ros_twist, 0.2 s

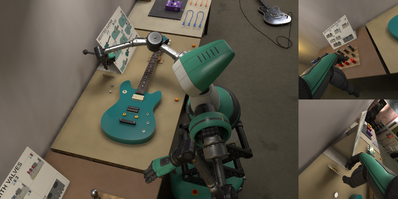R 606 -456 122, 0 -1 -100, -31 -95 1, 26, tips 15 26 124, 24 67 125, 7 67 125, -10 40 66, -21 39 59. L 337 416 258, 0 0 -100, -100 0 0, 96, tips 15 12 123, 21 -106 124, 4 -106 125, -13 -107 122, -28 -104 102. Base. Camera 393 1038 1400, -2 -68 -74, -100 6 -3

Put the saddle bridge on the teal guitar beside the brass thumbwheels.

right_twist: {linear: {x: 0.009, y: -0.038, z: -0.161}, angular: {x: -0.01, y: 0.00, z: -0.30}}
right_gripper: {position: 0.026}
right_thumb: {thumb_x: 0.000, thumb_y: 0.000, thumb_z: 0.000}
right_index: {index_x: 0.000, index_y: 0.000, index_z: 0.000}
right_middle: {middle_x: 0.000, middle_y: 0.000, middle_z: 0.000}
right_ring: {ring_x: 0.000, ring_y: 0.000, ring_z: 0.000}
right_little: {little_x: 0.000, little_y: 0.000, little_z: 0.000}
left_twist: {linear: {x: 0.000, y: 0.000, z: 0.000}, angular: {x: 0.00, y: 0.00, z: 0.00}}
left_gripper: {position: 0.096}
left_thumb: {thumb_x: 0.000, thumb_y: 0.000, thumb_z: 0.000}
left_index: {index_x: 0.000, index_y: 0.000, index_z: 0.000}
left_middle: {middle_x: 0.000, middle_y: 0.000, middle_z: 0.000}
left_ring: {ring_x: 0.000, ring_y: 0.000, ring_z: 0.000}
left_little: {little_x: 0.000, little_y: 0.000, little_z: 0.000}
cmd_vel: {linear: {x: 0.000, y: 0.000}, angular: {z: 0.00}}
